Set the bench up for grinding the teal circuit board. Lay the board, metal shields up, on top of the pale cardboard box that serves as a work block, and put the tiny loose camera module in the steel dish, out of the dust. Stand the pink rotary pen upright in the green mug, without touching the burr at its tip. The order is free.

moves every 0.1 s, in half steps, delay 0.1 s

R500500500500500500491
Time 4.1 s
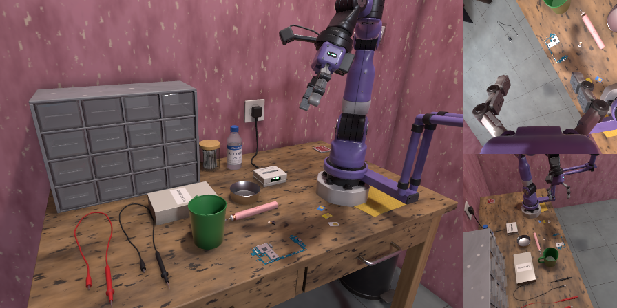C522 R538534389463589472507532594082

R499508496494510501500
R496518491483524502500
R495528487475534502500
R493536484469540501500
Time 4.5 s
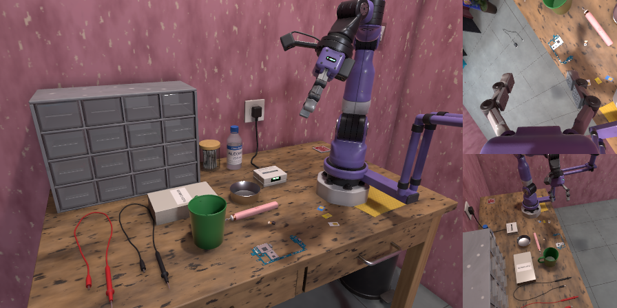C522 R537538387457585469521543588073

R489544483462548497500
R488552483456554494500
R488560483453558491500
R488566483449560488500
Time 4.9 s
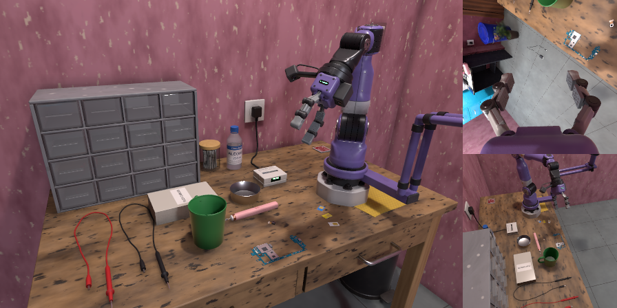C522 R535547384447577463549563561073

R485570486448560484500
R484572488449560482500
R486576491450560478500
R487576495450560476500
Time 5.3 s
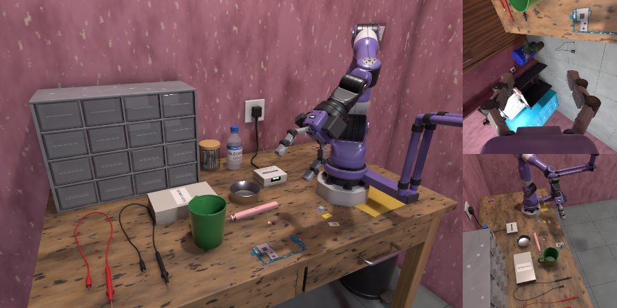C522 R532563381439569461573568505073

R486578497450560476500
R488578497452560475500
R490576498453558473500
R490574500454554475500
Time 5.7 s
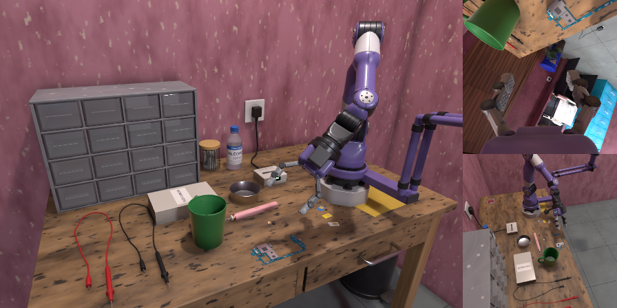C522 R529582379434567465571540443073

R491568502460548477500
R493560503466542478500
R496552501470538481500
R496546499473532484500
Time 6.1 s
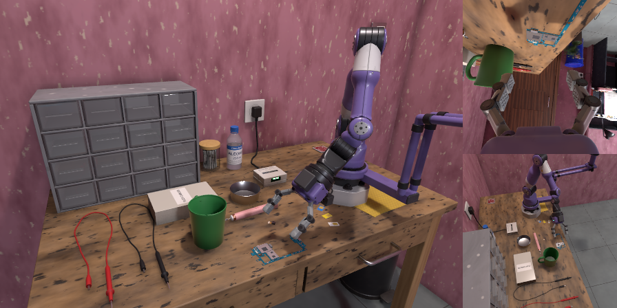C522 R527596380434568468551510415073

R498530500482522488500
R500512502
hold
hold
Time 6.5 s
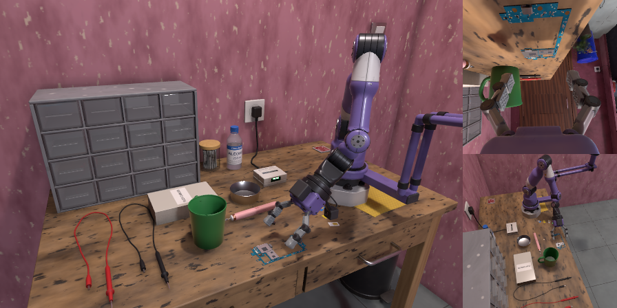C522 R527600380435569469543500410073

R498504500
R491522496
R485538493
R487538495
R491528496
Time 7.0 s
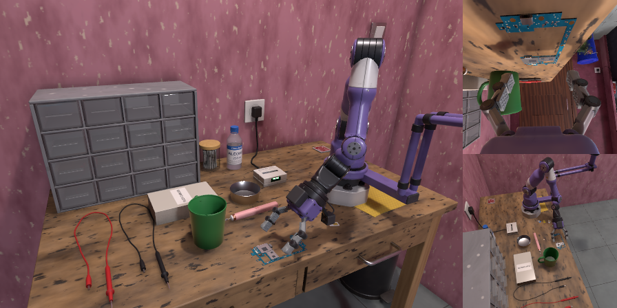C522 R525605379435569469543500410073

R496514499
hold
R500500500
R500500500500500500472
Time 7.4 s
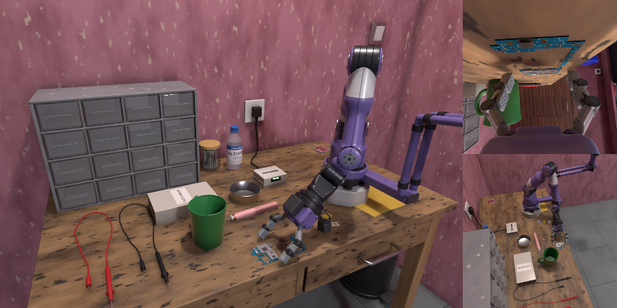C522 R523608378435569469543500410073

R500500500
hold
hold
hold
hold
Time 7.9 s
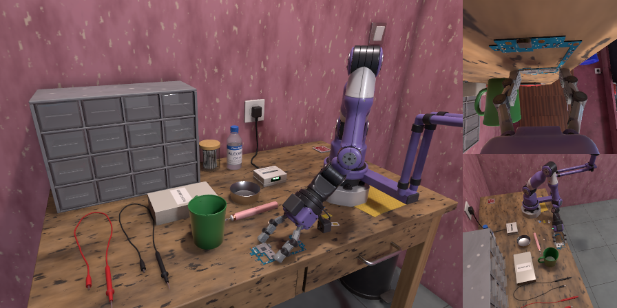C522 R524608378435569469543500410054

R500500500
R500492500500500498492
R500480500
R500468500
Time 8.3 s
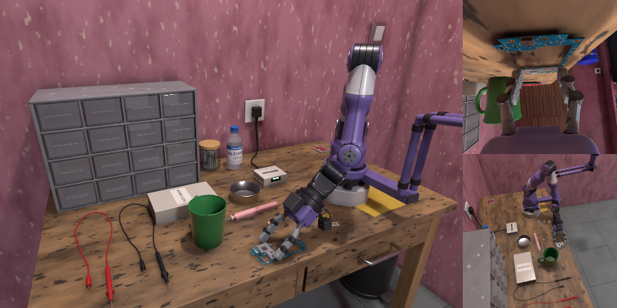C522 R524606378435570469543500410049

R500466500500500500504
R500478500
hold
hold
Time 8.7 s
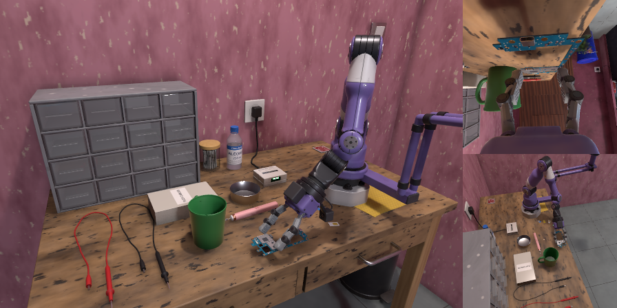C522 R524601378435570469543500410049

hold
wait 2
R487474495500498502500
R471446491
R461430493500498500500
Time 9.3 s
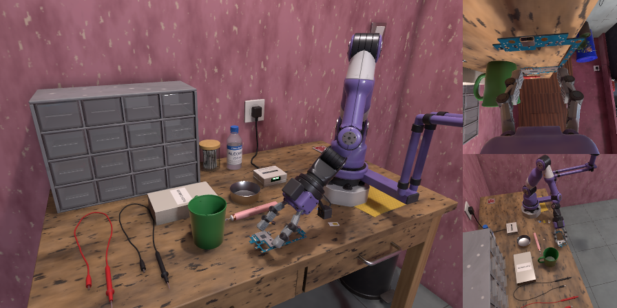C522 R521595377435569468544500410049

R452422495500496500500
R437424506
R425434522
R417456541500502500500
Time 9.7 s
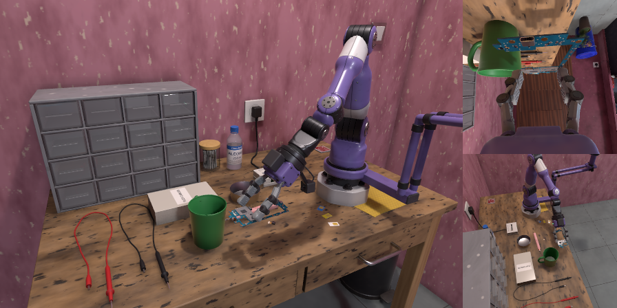C522 R507579379436570467545500411049

R413478556502504498500
R415494567502504498500
R420504574502504500500
R423512577502504500500
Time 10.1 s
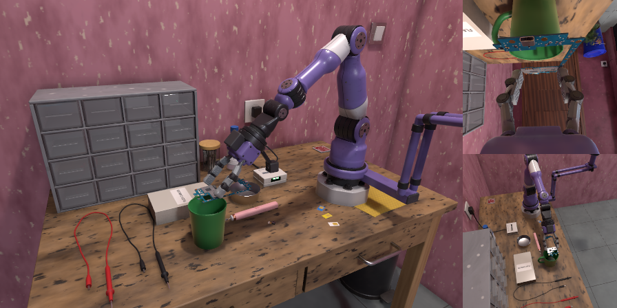C522 R488576393437571470544500410049

R425516577502504500500
R429524578500504502500
R435532577
R443544569499500504500
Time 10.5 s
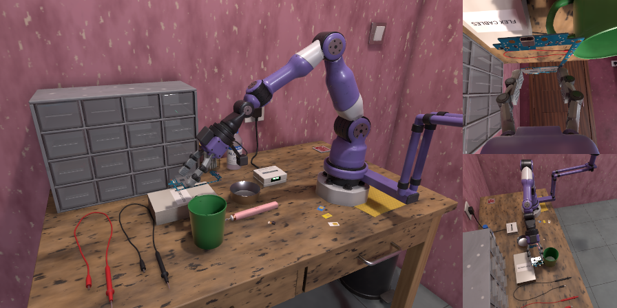C522 R472581410436571471542501409049

R452554559497500503500
R471558538498500502500
R487558520
R496548507
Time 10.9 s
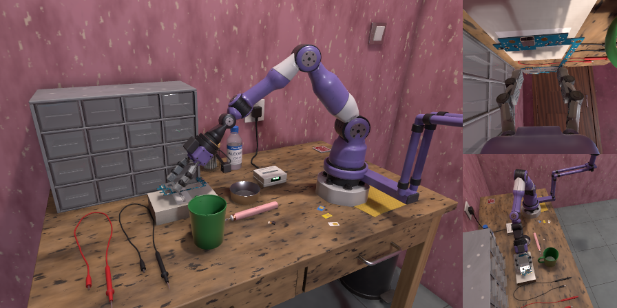C522 R465593419435570469543500410049

R500536500500500500518
R500520498500500500500
hold
hold
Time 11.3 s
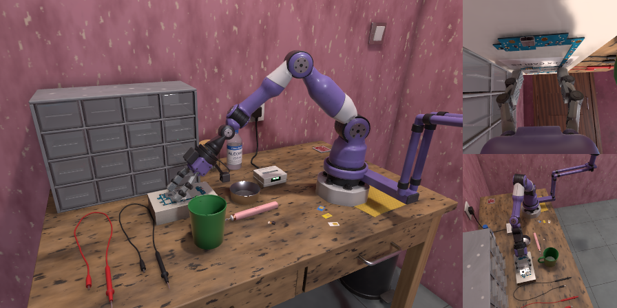C522 R465598419435569469543500410049

hold
hold
hold
hold
R506472501500500498464
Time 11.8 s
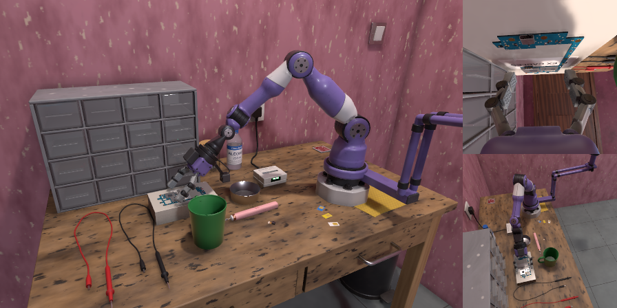C522 R465598419435570469543500410067

R516448502504500493500
R541466501512500482500
R566496499518500473500
R579506494518500467500
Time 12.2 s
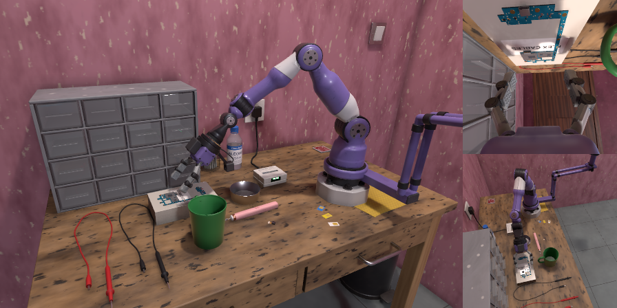C522 R469591420440575472543501410067

R583506486516498465500
R583506478516496465500
R585506470517496463500
R583512468517498463500
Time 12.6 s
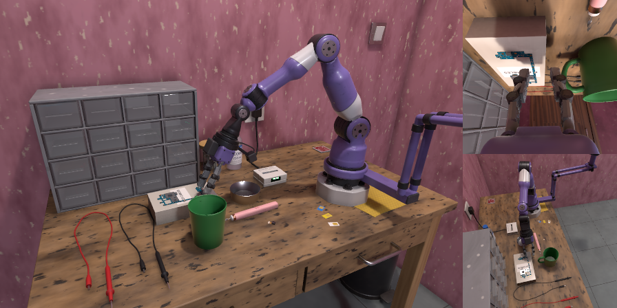C522 R487592417460590483545502411031

R580520471514498464500
R573526478513498468500
R561528485511498472500
R534518493506498483500
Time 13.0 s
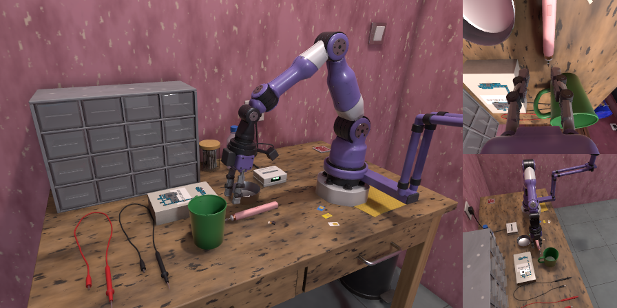C522 R506597411487599494547501412031

R511506498
R502502498500500498500
hold
R500504500
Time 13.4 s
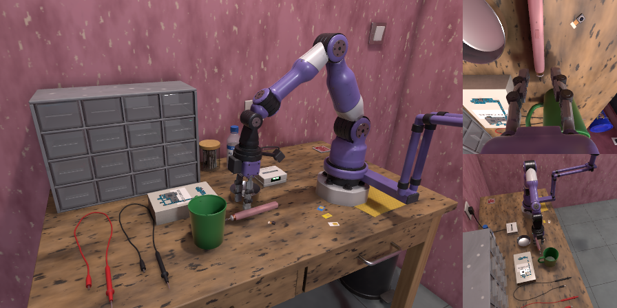C522 R509598410492600496547500412031

R498522500
R496542499
R498542500
R500528500
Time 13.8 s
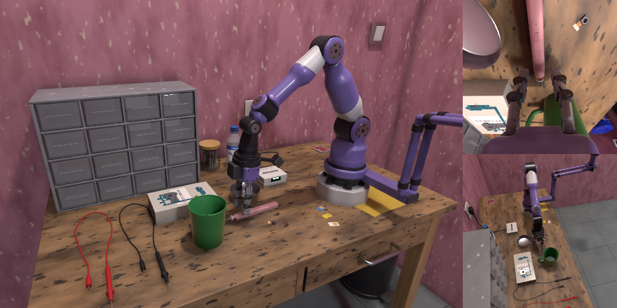C522 R508603410492600496547500412031

R500514500
hold
hold
R500500500500500500469
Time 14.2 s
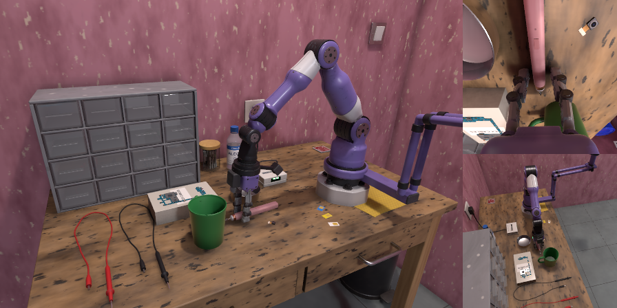C522 R508607410492600496547500412031

hold
hold
hold
hold
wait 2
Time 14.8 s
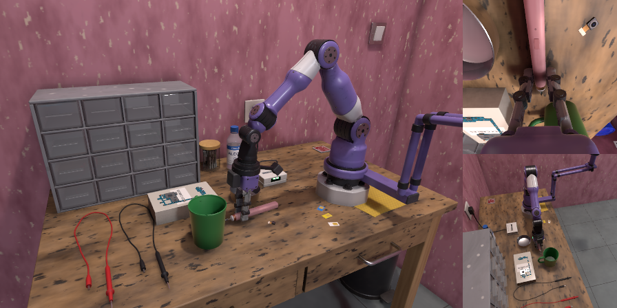C522 R508607410492600496547500412016

hold
R500498500
R500488500
R500476500
R500466500
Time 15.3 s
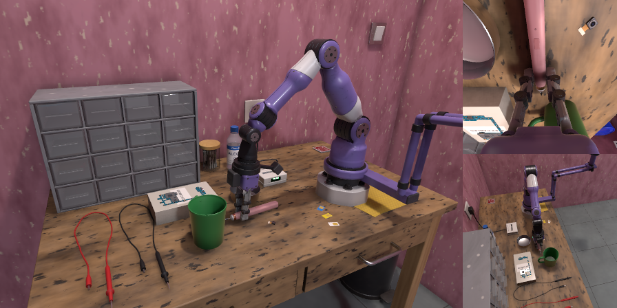C522 R508606410492600496547500412016

R500464500
R498478500
hold
R500500500
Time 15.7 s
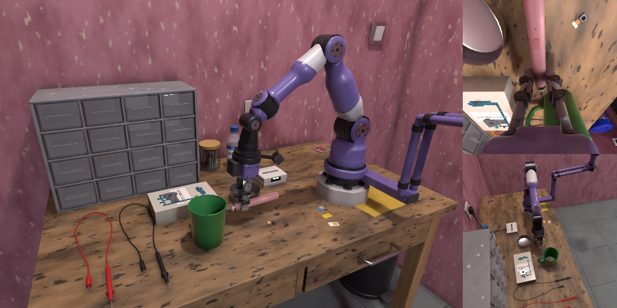C522 R508600410492600496547500412016

hold
R498498500500500502500
R484482498499504514500
R470466497500508529500
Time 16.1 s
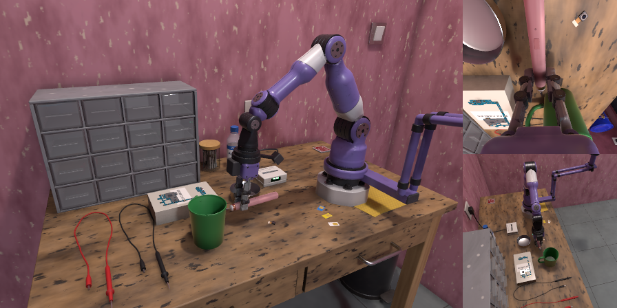C522 R507598410487599496546502411016

R464458498500510535500
R464456498500510535500
R464456496498508534500
R466456496498508536500
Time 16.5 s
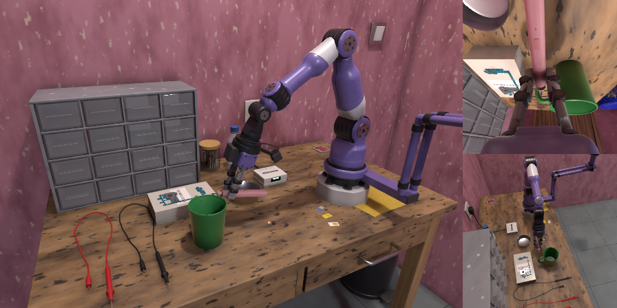C522 R499588409461592497538512408016

R467454492496510536500
R470452487494508536500
R471452481492506535500
R474454478492506535500
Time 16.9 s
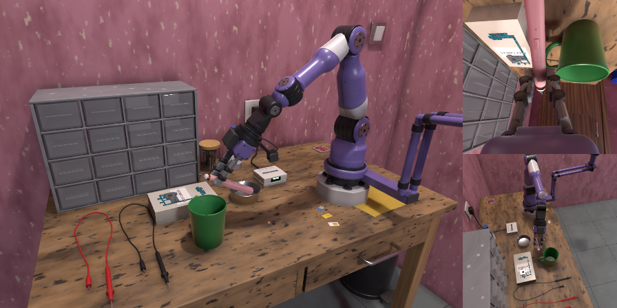C522 R492578406437578496528517405016

R477452476492506535500
R481448475490504535500
R485444474488502534500
R488444473486502534500
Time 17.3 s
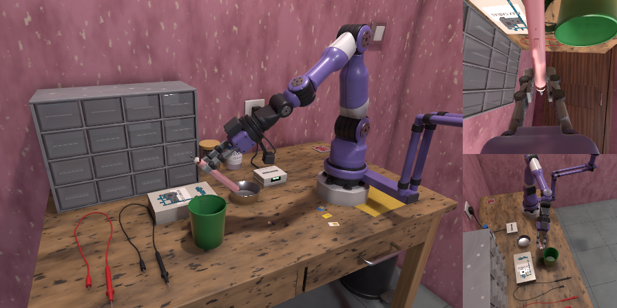C522 R488568401421561494521517404016

R490448471486500534500
R493452470484496533500
R495462468482496533500
R493474468483500531500
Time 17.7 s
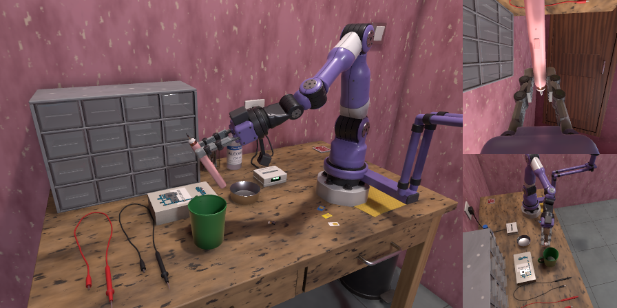C522 R486557395408538487518510402016

R491490467483500531500
R493508470483498529500
R495546478487498520500
R496580489494500509500
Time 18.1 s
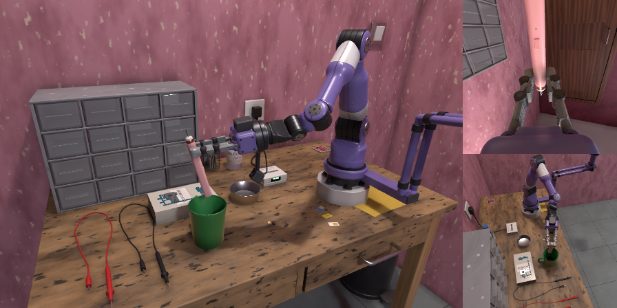C522 R484559387402513482518500402016

R497588497
R496580499
R496566499
R498552500
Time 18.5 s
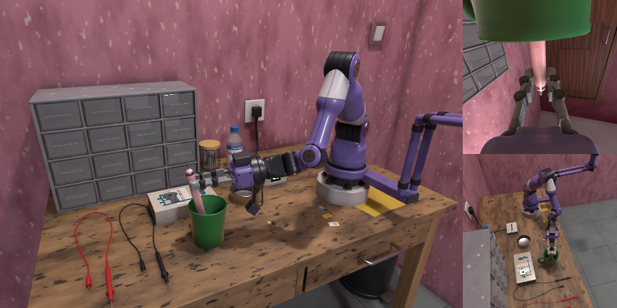C522 R483576387402512482518500402016

R498536502
R498522502500500500520
R500512500
R500504500
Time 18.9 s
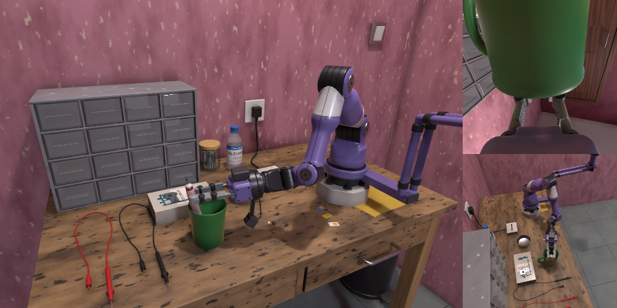C522 R483582387402512482518500402016

hold
hold
hold
hold
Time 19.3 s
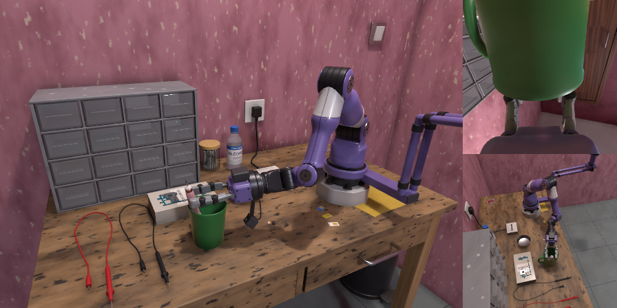C522 R483582387402512482518500402036

hold
R530490505
R561480512500500498489
R571484514498506489500
R568494516498514481500
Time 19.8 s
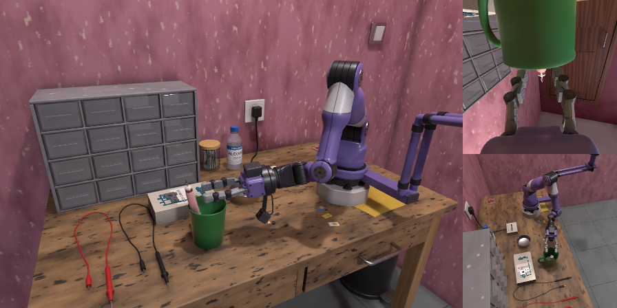C522 R492579389402514483517499402036

R563506519498520473500
R559516522497522469500
R556530523497522469500
R557540521497522469500
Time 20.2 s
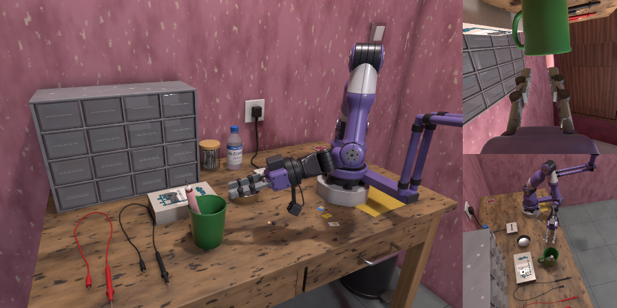C522 R507582394407536498500495400025

R561546522499522469500
R566548523499524469500
R571548522499524467500
R573546523499522467500
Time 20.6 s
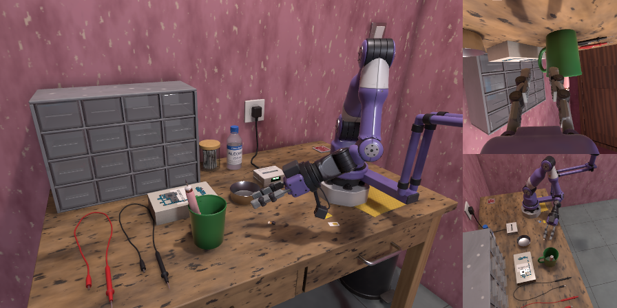C522 R521592399418556513482496402025

R567542521500520471500
R558534517501518476500
R535520510502512484500
hold
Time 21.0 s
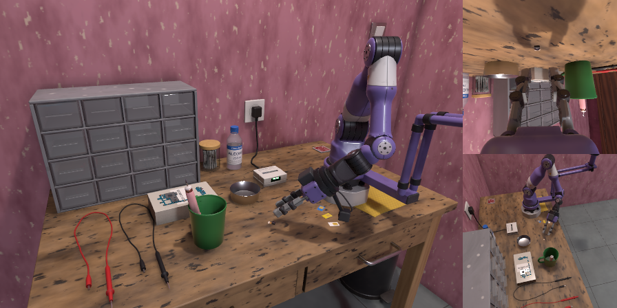C522 R533599403431569522470500405025

hold
hold
R491522502
R485542505
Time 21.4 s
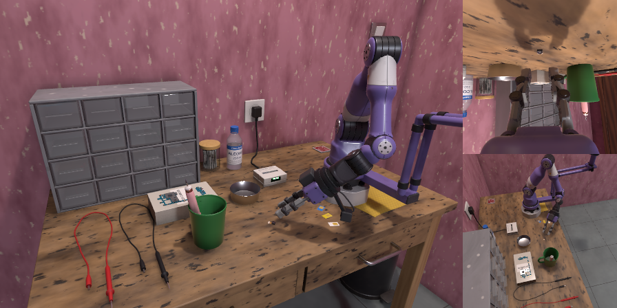C522 R532601403432569523469501405025

R484540507
R491528504498500500500
R496514501
hold
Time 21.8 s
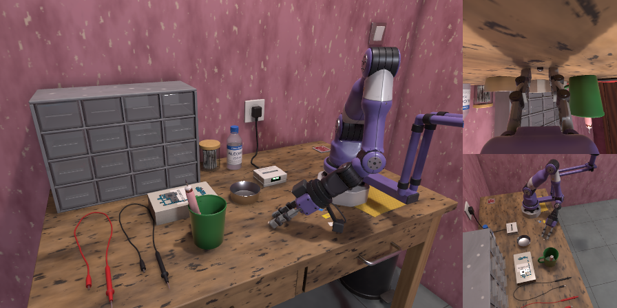C522 R530607404432570522469500405025

hold
R500502500500500500490
R500502500500500500490
R500502500500500500490
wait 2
R498502502500500500492
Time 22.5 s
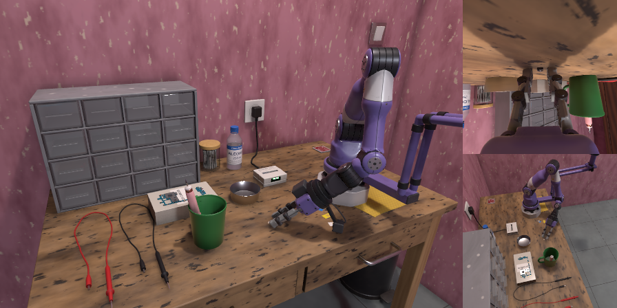C522 R530607404432569523469500405015

hold
hold
R500502500500500498497
hold
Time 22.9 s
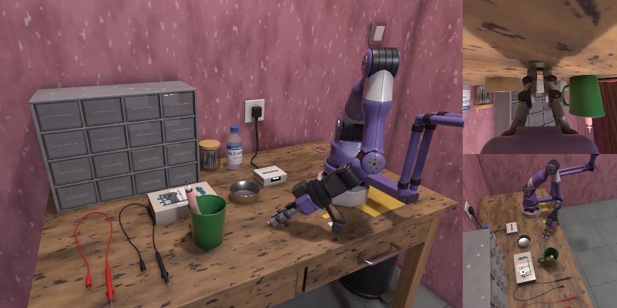C522 R530607404431569523469500405008

R500500500
R500490500500498500500
R500476500
R500466500
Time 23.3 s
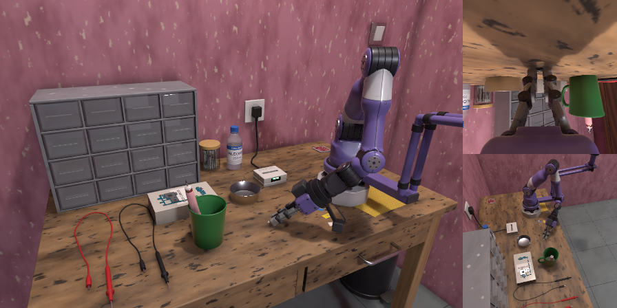C522 R530606404432570522469500405008

R500466500
R500480500
hold
hold
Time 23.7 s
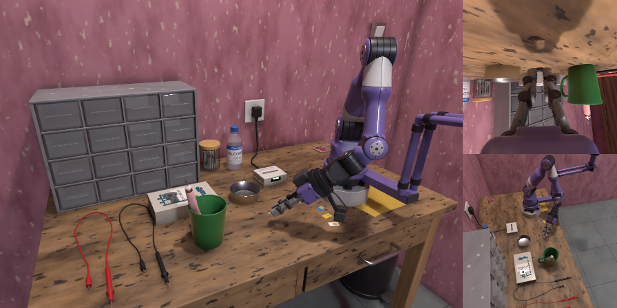C522 R530600404432570522469500405008

R481490520502508500500
R463482545502516498500
R453478563500520498500
R448476574502522500500
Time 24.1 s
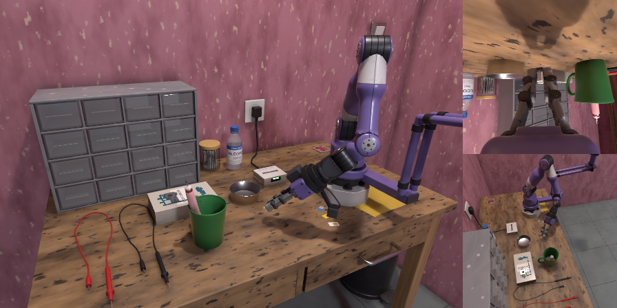C522 R526598408434570527464501407008

R450478585502522502500
R452484592500522502500
R461502581500518502500
R473522566499514504500
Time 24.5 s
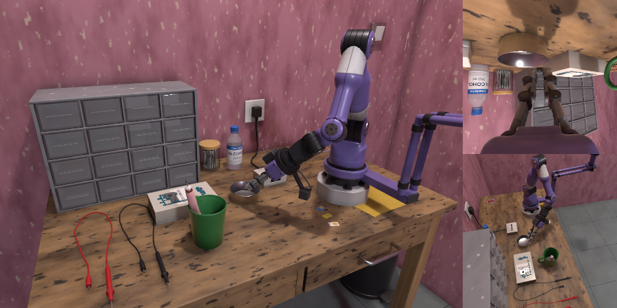C522 R513594429440570538447501415008

R488540536500508502500
R497550512
R500544500
R500532500500500500509
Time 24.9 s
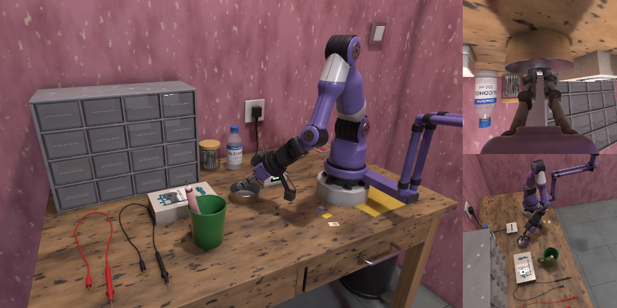C522 R511602436441569541443500418008

R502516500
hold
hold
hold
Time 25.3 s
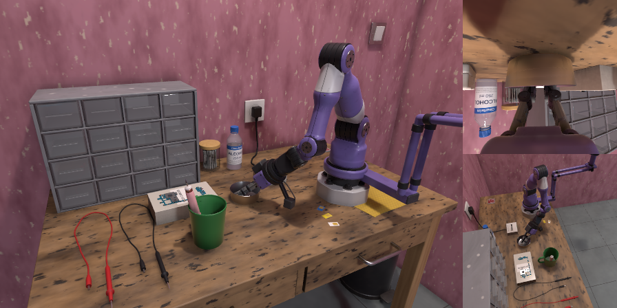C522 R511606436441569541443500418009

hold
hold
hold
R498476500
R500450498
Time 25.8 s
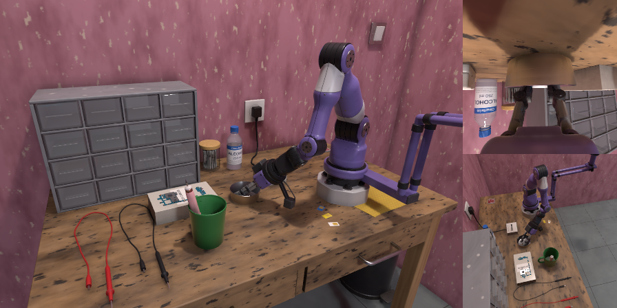C522 R511606436441570541443500418017

R503434497
R508426494500500502540
R517426488502500502540
R527434482502500500540
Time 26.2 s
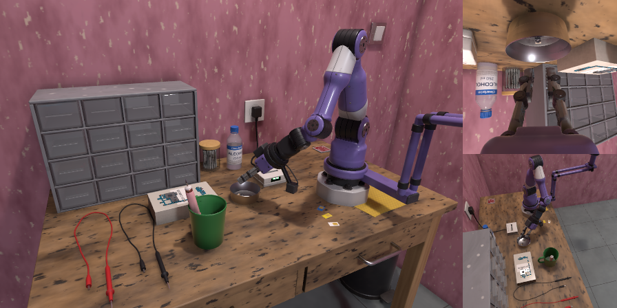C522 R512590434440569541443499418017

R529446480500500498540
R524460483500500498540
R512478491500502500540
R502494498500502500540
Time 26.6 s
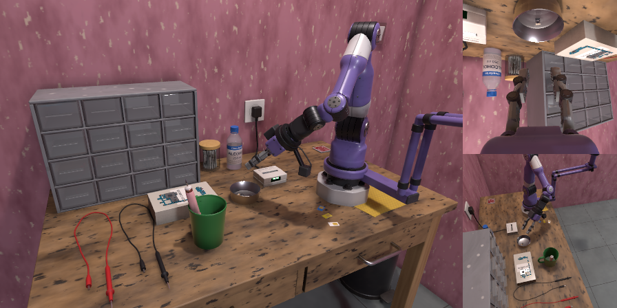C522 R518580430441570540444500417053

R500500500
hold
hold
hold
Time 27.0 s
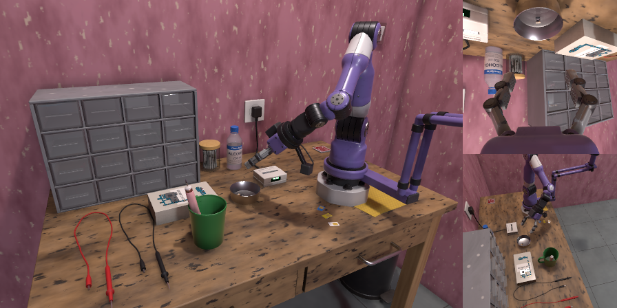C522 R518579430441570541443500418082

hold
hold
hold
hold
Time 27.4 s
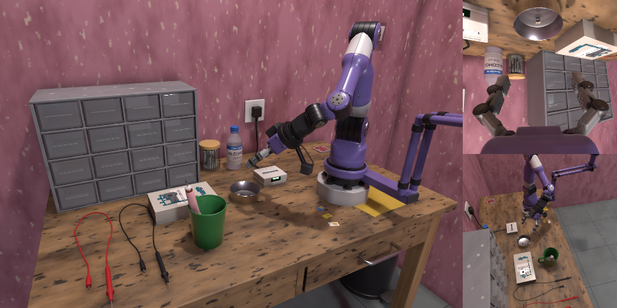C522 R518579430441570541443500418082

hold
hold
hold
hold
